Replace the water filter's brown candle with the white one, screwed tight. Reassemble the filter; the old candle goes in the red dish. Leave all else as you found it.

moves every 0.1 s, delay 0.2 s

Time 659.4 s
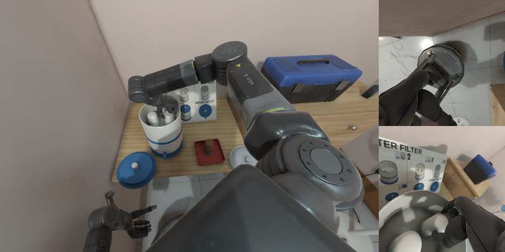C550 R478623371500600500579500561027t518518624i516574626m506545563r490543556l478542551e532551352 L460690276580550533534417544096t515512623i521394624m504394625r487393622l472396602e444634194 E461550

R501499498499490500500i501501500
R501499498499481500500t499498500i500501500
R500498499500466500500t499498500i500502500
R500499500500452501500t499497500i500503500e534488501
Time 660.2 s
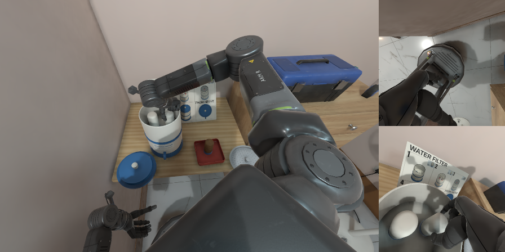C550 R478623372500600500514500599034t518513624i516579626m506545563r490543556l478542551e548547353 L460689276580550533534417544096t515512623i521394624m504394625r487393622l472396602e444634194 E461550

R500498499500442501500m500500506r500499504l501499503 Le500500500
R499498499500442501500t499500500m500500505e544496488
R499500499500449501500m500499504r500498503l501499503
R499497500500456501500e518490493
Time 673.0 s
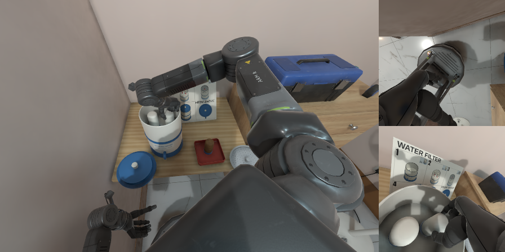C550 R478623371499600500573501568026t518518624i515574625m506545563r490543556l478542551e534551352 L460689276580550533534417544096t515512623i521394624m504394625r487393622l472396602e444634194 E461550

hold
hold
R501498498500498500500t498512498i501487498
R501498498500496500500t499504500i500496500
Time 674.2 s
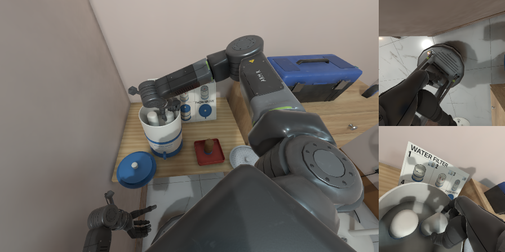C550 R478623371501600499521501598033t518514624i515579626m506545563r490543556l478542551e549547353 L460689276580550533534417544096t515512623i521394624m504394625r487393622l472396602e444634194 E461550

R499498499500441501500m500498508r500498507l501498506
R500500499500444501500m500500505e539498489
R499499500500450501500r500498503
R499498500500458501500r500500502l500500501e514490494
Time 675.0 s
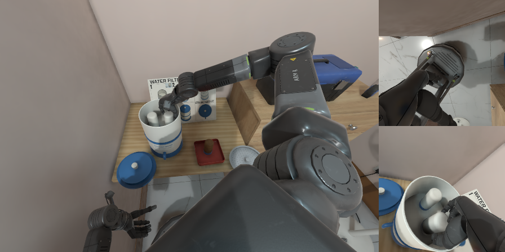C550 R478623371501600500409501541034t516514624i515581626m506544572r490541564l479539558e570544348 L459690276580550533534417544096t515512623i521394624m504394625r487393622l472396602e444634194 E461550

R500499500500469500500m500500501
R500499500500467500500r500500501l500500501
R500500499500462501500m500500501
R499499498499456501500t499499500m500500501
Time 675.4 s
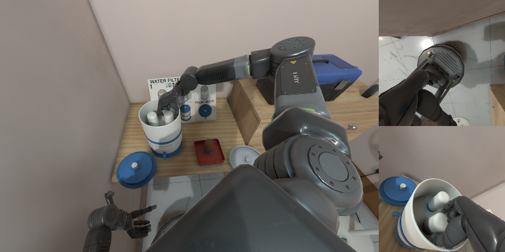C550 R478623372501600500400501502032t516514624i515580626m506544573r490540565l478539558e570549348 L459690276580550533534417544096t515512623i521394624m504394625r487393622l472396602e443634194 E461550

R499499498499450500500
R499499499500444500500
R499499499500441500500e449509509
R499499499500439500500
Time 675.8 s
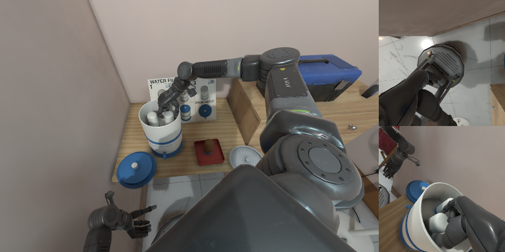C550 R478623371501600500412501452033t515514624i515580626m506544574r490540565l478539559e560556351 L459690276580550533534417544096t515512623i521394624m504394625r487393622l472396602e443634194 E461550

R499498499500438500500
R499499499500438500500e436502500
R500499499500438499500
R500498499501439499500
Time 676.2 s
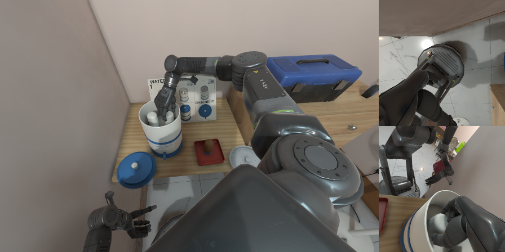C550 R478624371499600499481499402033t515514624i515580626m506544574r490540566l478539559e538558353 L459690276580550533534417544096t515512623i521394624m504394625r487393622l472396602e444634194 E461550

R500498499501453499500
R500498500501474499500
hold
R501499500
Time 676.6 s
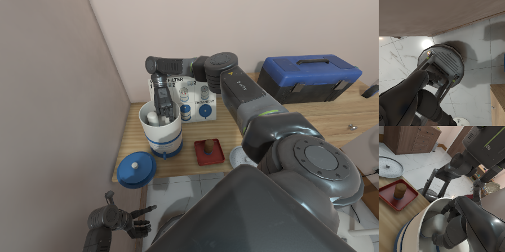C550 R478623371499600499539499408033t515513625i515580626m506544574r490540566l478539559e525558351 L460690276580550533534417544096t515512623i521394624m504394625r487393622l472396602e444634194 E461550

hold
hold
Rt500501500i500499500
Rt500505500i500495500
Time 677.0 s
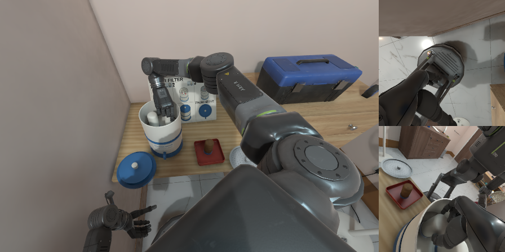C550 R478623371500600499542499409033t515513625i515580626m506544574r490540566l478539559e524558351 L460690276580550533534417544096t515512623i521394624m504394625r487393622l472396602e444634194 E461550

hold
R500498499501501500500t500505500i500495500
R500498498500502500500t500499500i500494500
R500499498500502500500t500503499i500496499
R500499498500503500500t501512498i501489498m500500498r500500498l501500499
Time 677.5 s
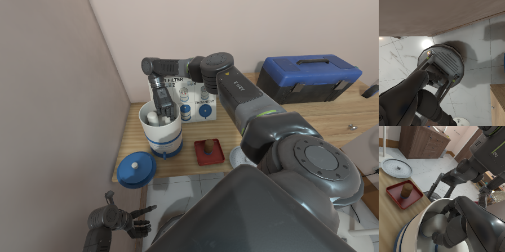C550 R478623371500600500541500409028t515516625i515576626m506544574r490540566l478539559e524558351 L460690276580550533534417544096t515512623i521394624m504394625r487393622l472396602e444634194 E461550

R500499499500508500500t502521496i502483496m500500497r500500497l501500497
R500498499500516500500t502522496i502481496m500500497e510499502
R500498499500532500500t502522496i502480495m500500497r500500497l501500497
R500498499501546500500m500500497r500500497e537499506
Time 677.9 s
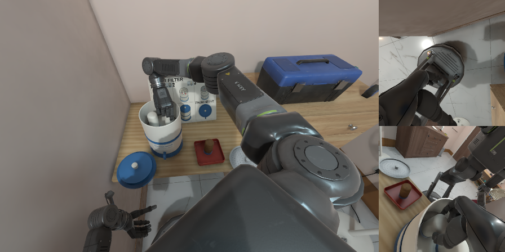C550 R478623371500600499534499406026t515517624i515574625m506544571r490540563l479539557e526558351 L460690276580550533534417544096t515512623i521394624m504394625r487393622l472396602e444634194 E461550

R501499499501555500500m500500497l500500498
R501499499500557500500m500500497r500500497l500500498e556495502
R501499499500558500500
R500499499500558500500i502479495m500500497r500501497l500501498
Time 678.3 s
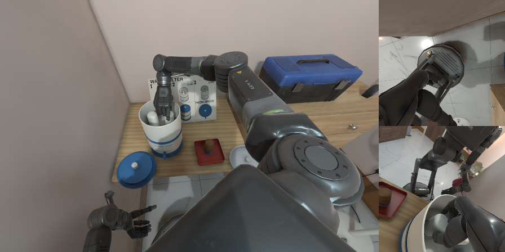C550 R478623371501600500477500403026t515518624i515574625m506544568r490540560l479539554e542558353 L460689276580550533534417544096t515512623i521394624m504394625r487393622l472396602e444634194 E461550

R500499499501558501500e558491492
R501498500501557501500
R501498500501552501500m500501498r499501499l500501499
R501499500501547500500e531485491 Le500501500
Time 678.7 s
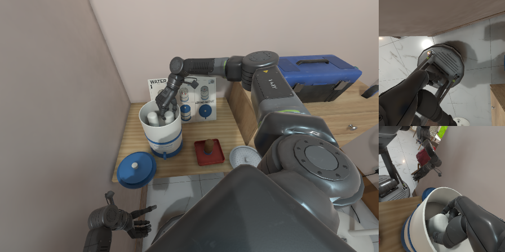C550 R477624371501600500413501451025t515519624i515574625m507544564r490541557l479540552e561555351 L459690276580550533534417544096t515512623i521394624m504394625r487393622l472396602e444634194 E461550

R501499500501542500500e519480493
R501499500501538500500t502519496r500501499l500501499
R502499499501535500500
R502499499500533500500e507495497
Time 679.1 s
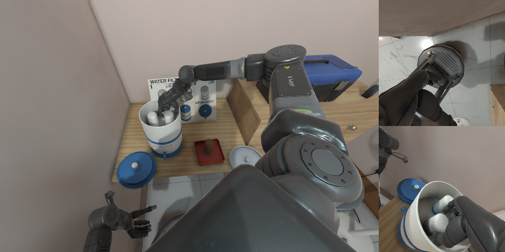C550 R477623371500600499400500505026t515519624i515575625m507545563r490542556l478541551e570548349 L460689276580550533534417544096t515512623i521394624m504394625r487393622l472396602e444634194 E461550

R502499499500534499500e508509498
R502499499500537499500e506520499 Le499499500
R502499499501539499500e501523500 Le499499499
R502499499502544499500
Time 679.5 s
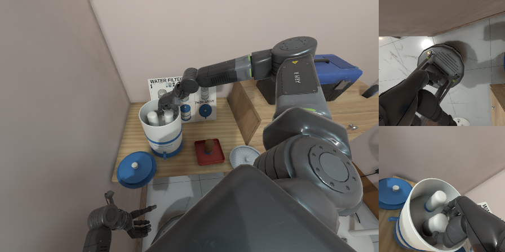C550 R477623371500600499409501541026t515519624i514575625m507545563r490542556l478542551e573550347 L460689276580550533534417544096t515512623i521394624m504394625r487393622l472396602e444634194 E461550

R502499499501550499500
R502499499501554499500
R502499499501555499500
R502499499501551498500
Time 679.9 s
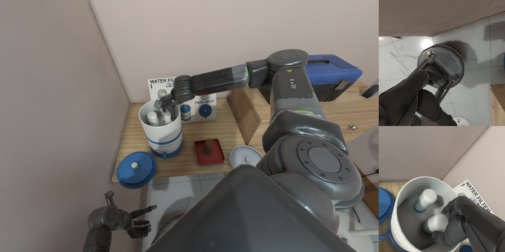C550 R477623371499600499446501584025t515520624i515576626m507545563r490542556l478542551e567555350 L460690276580550533534417544096t515512623i521394624m504394625r487393622l472396602e444634194 E461550

R503499499500547498500e457504508
R502499499500540498500e462498506
R502498499500535498500t507518496r500501500
R502498498500525498500t511518497
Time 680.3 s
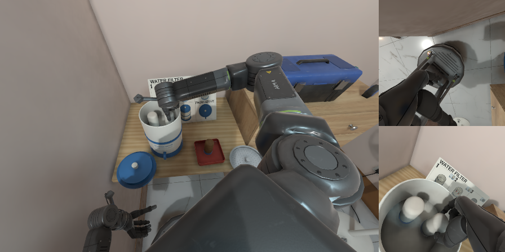C550 R477623371499600499506501600025t510520624i516575626m507545563r490542556l478542551e552557352 L460690276580550533534417544096t515512623i521394624m504394625r487393622l472396602e444634194 E461550

hold
hold
Rt512519496
hold
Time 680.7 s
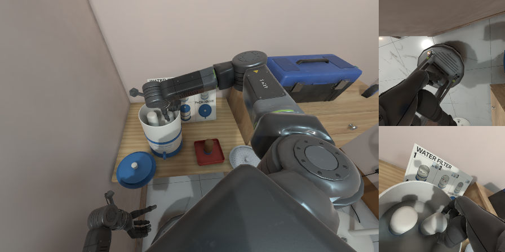C550 R478623371500600499533501595024t510520624i515573625m507545563r490543556l478542551e546557353 L459689276580550533534417544096t515512623i521394624m504394625r487393622l472396602e443634194 E461550

R496498498501503500500
R495498498501513500500
R495498499500523500500
R494498499500529500500t514518496e473503500
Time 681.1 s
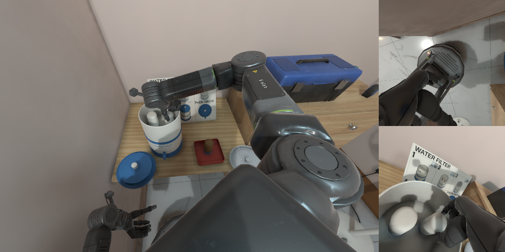C550 R478623371500600500538500593023t509520624i515573625m507545563r490543556l478542551e545558353 L459689276580550533534417544096t515512623i521394624m504394625r487393622l472396602e443634194 E461550

R494498499500527500500
R493498500501517500500t517518496i502482495
R493498501500508500500
hold
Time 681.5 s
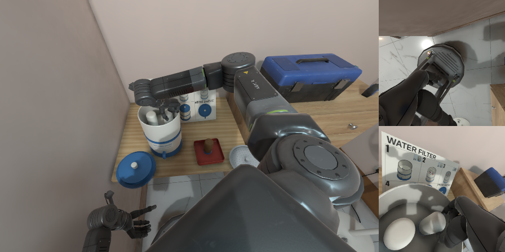C550 R478623371501600500564500576019t509524623i515570625m507545563r490543556l478542551e537559353 L459689276580550533534417544096t515512623i521394624m504394625r487393622l472396602e443634194 E461550

hold
Rt512514498i501486497
R494499502t507506500i501494499
R494498502t501500500i501500500
Rt501499500i501501500
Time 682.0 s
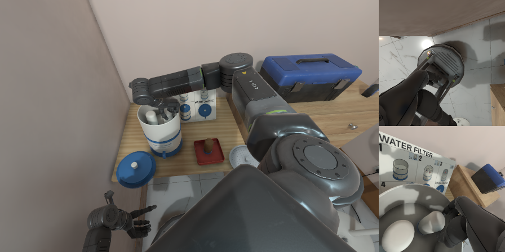C550 R478623371501600499566500575019t508524623i514570625m507545563r490543556l478542551e537559353 L459689277580550533534417544096t515512623i521394624m504394625r487393622l472396602e443634194 E461550

R494497502t502498500i500501500
R495495501t502498500
R497488500t503497500i501499500e498491500
R497480500t505494501i501502500m500499505r500498503l500498504e499480501
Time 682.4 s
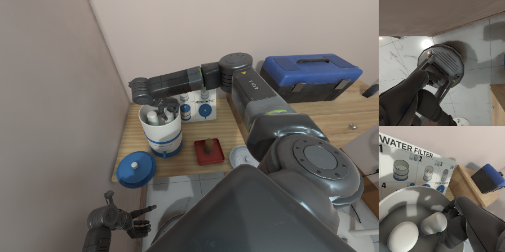C550 R478622371500600500566500575025t507520623i514577625m507545563r490543556l478542551e537559353 L459689276580550533534417544096t515512623i521394624m504394625r487393622l472396602e443634194 E461550

R498471499t507493501i502503500m500498507r500497504l500499503e498469500 Le502499501
R500467498t505495501i501503500m500498508r500499505l501498506e498464499
R503460498500499500500t502498500i500502500m500500506r500499503l501499503e504460498
R510464498499497499500m500501504l500500503e508460496
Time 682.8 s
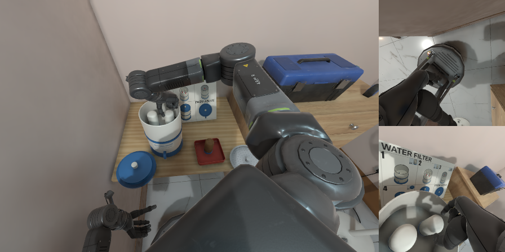C550 R477614371500600500566500575033t514513624i516579625m507543570r490541560l478540554e537549353 L460689276580550533534417544096t515512623i521394624m504394625r487393622l472396602e444634194 E461550

R529478494498494497500t500501500r500500502l500500502e527474497
R547495491496492495500r500500502e543489497
R560511488495490494500m500500501r500500502l500500502
R561520488495488493500r500500502l501500501
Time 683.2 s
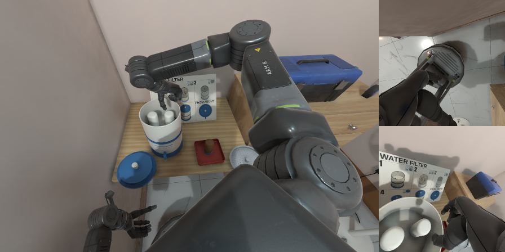C550 R487605370503600498561500579033t515514624i515580625m506544574r490541563l478540558e546539352 L460689276580550533533417544096t515512623i521394624m504394625r487393622l472396602e444634194 E461550

R559524488495487492500r500500502l501500501
R556526488495486492500r500500502
R555528488495486491500
R555529488496485491500
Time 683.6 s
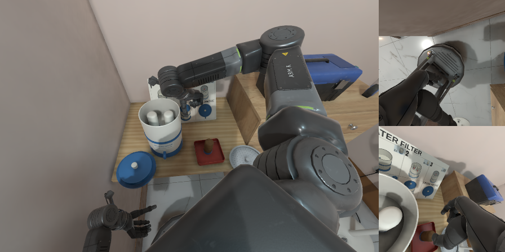C550 R511615365515599492545500589033t515514624i515580625m506544574r490540566l479540559e565543349 L459689276580550533534417544096t515512623i521394624m504394625r487393622l472396602e444634194 E461550

R555530488496485490500
R555531487496484490500
R554531487497484489500
R554532486498484489500
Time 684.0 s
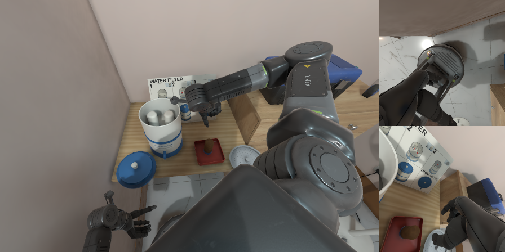C550 R533626361528595492527500596033t515514624i515580625m506544574r490540566l479540559e583550342 L459689276580550533534417544096t515512623i521394624m504394625r487393622l472396602e443634194 E461550

R553532486498484489500
R553532484499484489500
R552533483499485490500e534507466
R551533482500486491500e528501471
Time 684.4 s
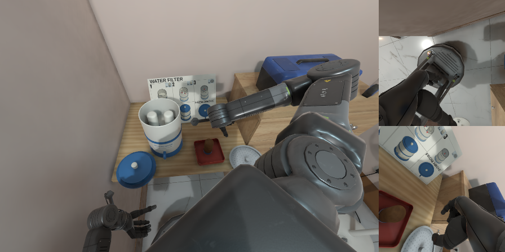C550 R553638356543590497506500600033t515514624i515580625m506544574r490540566l479540559e599556331 L459689276580550533534417544096t515512623i521394624m504394625r487393622l472396602e443634194 E461550

R550535480500486491500e518495479 Le501497501
R548537477501486491500
R542541472501487491500
R536545469501488491500
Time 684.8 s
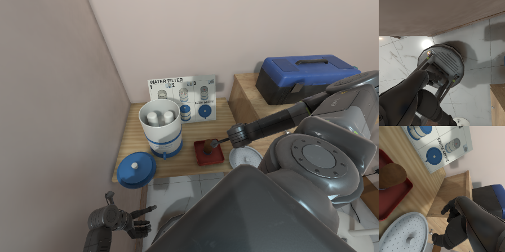C550 R572652349553585506489500599033t515514624i515580625m506544574r490540566l479540559e606556323 L459690276580550533534417544096t515512623i521394624m504394625r487393622l472396602e443634194 E461550

R521542476501491494500e482522518
R512536485501493496500e483525515
R505522493e491518507
R501508497500499499500e496508502
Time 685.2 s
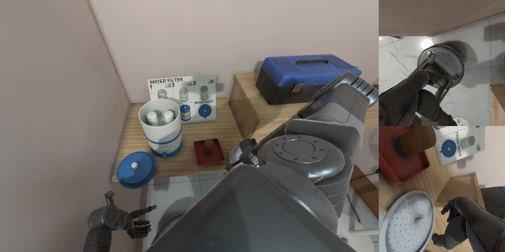C550 R581665342558581513478500597033t515514624i515580625m506544574r490540566l479540559e601562328 L459689276580550533534417544096t515512623i521394624m504394625r487393622l472396602e443634194 E461550

hold
hold
hold
R498509501t500505500i500495500
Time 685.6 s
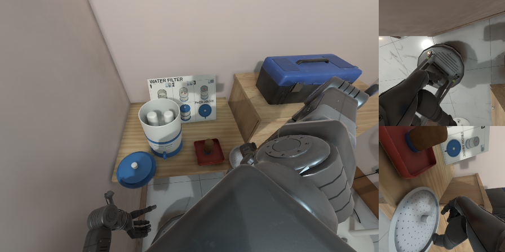C550 R581668341558580514477500597033t515514624i515580625m506544574r490540566l479540559e600564329 L459689276580550533534417544096t515512623i521394624m504394625r487393622l472396602e443634194 E461550

R497520502
R497525502i500495500
R498522501t500504500i500495500
R499517500i500495500
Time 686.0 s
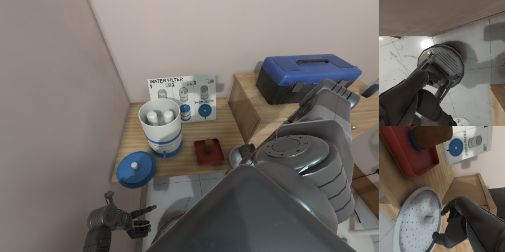C550 R581674342558580514477500597026t515518624i515575625m506544574r490540566l479540559e597569331 L459689276580550533534417544096t515512623i521394624m504394625r487393622l472396602e443634194 E461550

R499513499t500504500i500495500
R499507500t500504500i500495500
R499502500t500504500i500495500
Rt500504500i500495500
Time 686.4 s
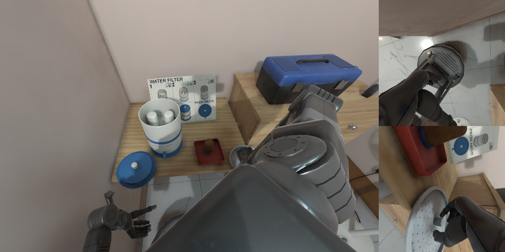C550 R581679342558580514477500597019t515523624i515569625m507544574r490540566l479540559e594573332 L459689276580550533534417544096t515512623i521394624m504394625r487393622l472396602e443634194 E461550

Rt500504500i500495500
R499499500t500504500i500495500
Rt500504500i500494500
Rt500504500i501494500
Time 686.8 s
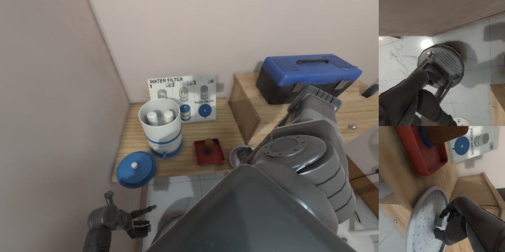C550 R581680342558580514477500597011t515527624i515564626m507544574r490540566l479540559e594573332 L459689276580550533534417544096t515512623i521394624m504394625r487393622l472396602e443634194 E461550

Rt500504500i500499500
Rt501508498i502491497m500500499r500500499
Rt502517495i503482493m500500497r500500497l500500498
Rt502524491i504475489
Rm500500497r500500497l501500497
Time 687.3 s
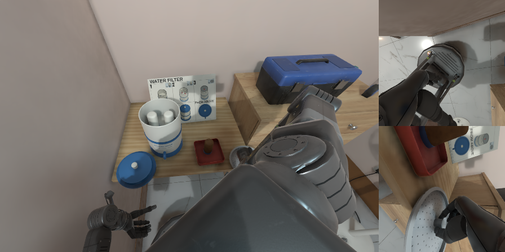C550 R581680342558580514477500597007t515530624i516560625m507544572r490540564l479540558e594573332 L459689276580550533534417544096t515512623i521394624m504394625r487393622l472396602e443634194 E461550

Rm500500497r500500497
R497501501t500524491i498476489m500500497l501500498
Ri497477490m500500497r500500497l500500498
R498501502
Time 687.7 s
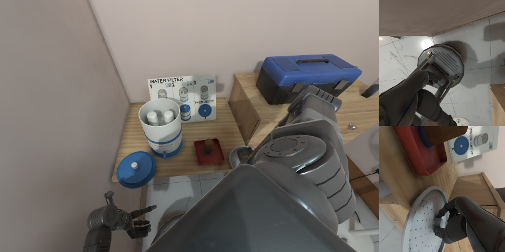C550 R581679342558580514477500597006t517530624i521559625m507544569r490540561l479540555e594573332 L459689277580550533534417544096t515512623i521394624m504394625r487393622l472396602e443634195 E461550

Rt502524491m500500497r500501497l500500498
hold
Rt504524491m500500497r500501498l500501498
R499495500
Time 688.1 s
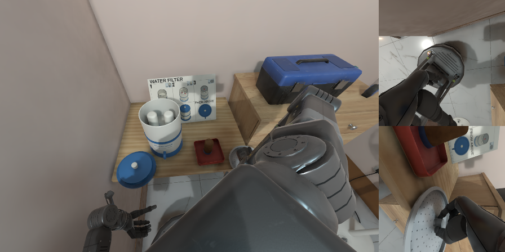C550 R580680342558580514477500597006t516530624i518559625m507544565r491541558l479540553e594573332 L459689276580550533534417544096t515512623i521394624m504394625r487393622l472396602e443634194 E461550

R499488500
R497476502m500501498r499501499l500501499
R493466505500498500500
R484457511500495500500
R474453519500492500500
